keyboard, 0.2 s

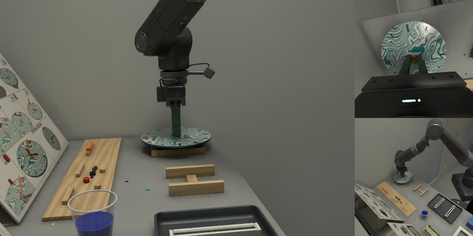R -9 227 837, 1 100 -1, 3 -1 -100, 19. Camera 275, -1 23 97, 100 3 0

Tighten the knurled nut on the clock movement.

> e25 x10
